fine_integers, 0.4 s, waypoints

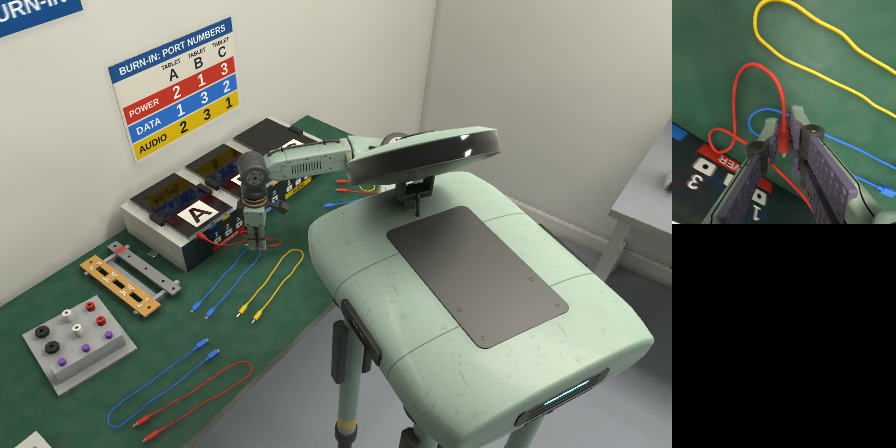R 612 151 64, 1 3 -100, -90 44 0, 10. Base. Camera -450 467 1125, 66 -34 -67, -45 -89 1
61213,15138,6415,-16502,26413,253,1045,0,0,0

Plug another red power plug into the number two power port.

64467,17143,5974,-8102,29935,223,0,-2,0,0
